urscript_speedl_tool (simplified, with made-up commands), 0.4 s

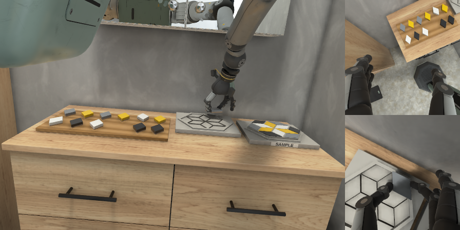R 195 252 971, -13 91 40, 87 -9 48, 35, tips 0 -29 145, 23 79 145, 0 24 147, -23 78 145. L -484 -19 625, 13 90 41, 86 11 -50, 126, tips 0 76 145, 23 -74 147, 0 -74 147, -23 -74 147. Base. Camera 315, 2 29 96, 100 -7 0

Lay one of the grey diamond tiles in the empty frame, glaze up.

right: speedl(in_tool([-0.004, -0.001, 0.005, 0.00, 0.00, 0.00]), a=5)
right: rq_move(213)
right: set_thumb([0.000, 0.000, 0.000])
right: set_index([0.000, 0.015, -0.008])
right: set_middle([0.000, 0.003, 0.000])
right: set_ring([0.000, 0.015, -0.009])
left: speedl(in_tool([0.000, 0.000, 0.000, 0.00, 0.00, 0.00]), a=5)
left: rq_move(0)
left: set_thumb([0.000, 0.000, 0.000])
left: set_index([0.000, 0.000, 0.000])
left: set_middle([0.000, 0.000, 0.000])
left: set_ring([0.000, 0.000, 0.000])
set_base([0.000, 0.000, 0.000])
